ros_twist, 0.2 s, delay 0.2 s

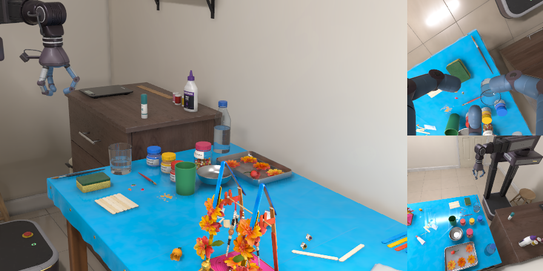R 208 -530 291, 0 0 -100, 86 50 0, 40, tips 0 -28 133, 24 14 132, -24 14 132. Camera -264 -2076 667, 53 79 -31, 83 -55 2

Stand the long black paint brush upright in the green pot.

twist: {linear: {x: 0.000, y: 0.000, z: -0.100}, angular: {x: 0.00, y: 0.00, z: 0.00}}
gripper: {position: 0.040}
thumb: {thumb_x: 0.000, thumb_y: 0.000, thumb_z: 0.000}
index: {index_x: 0.000, index_y: 0.000, index_z: 0.000}
middle: {middle_x: 0.000, middle_y: 0.000, middle_z: 0.000}
